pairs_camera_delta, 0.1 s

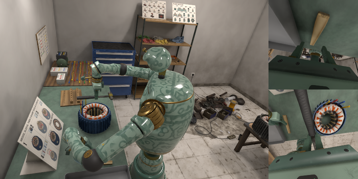R -258 50 1151, -14 86 48, -31 -50 81, 14. L -250 408 1046, 49 73 48, -14 -47 87, 60. Base. Camera 1772, 11 -86 -49

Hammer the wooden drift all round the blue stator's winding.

R: position x=+5 y=+20 z=-11 rotation rx=+0.2 ry=+0.3 rz=-0.4 grip=-14 | L: position x=+10 y=-33 z=-47 rotation rx=-0.1 ry=+0.3 rz=-0.6 | base forward=+0 left=+0 turn_left=+0.0
